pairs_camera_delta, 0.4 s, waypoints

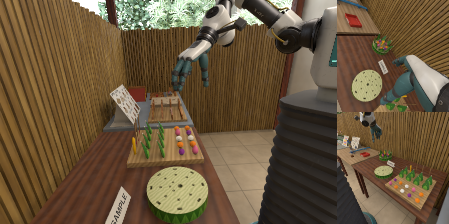R 77 -85 518, 0 95 30, -83 17 -53, 96, tips 15 -12 123, 24 105 124, 6 106 125, -10 40 66, -21 39 59. Base. Camera 493, -4 -94 -33

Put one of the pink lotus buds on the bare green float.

position x=-27 y=+69 z=+120 rotation rx=+0.2 ry=-1.2 rz=+7.4 thumb thumb_x=+0 thumb_y=+0 thumb_z=+0 index index_x=-1 index_y=+0 index_z=+0 middle middle_x=+0 middle_y=+0 middle_z=+0 ring ring_x=+0 ring_y=+0 ring_z=+0 little little_x=+0 little_y=+0 little_z=+0 | base forward=+0 left=+0 turn_left=+0.0
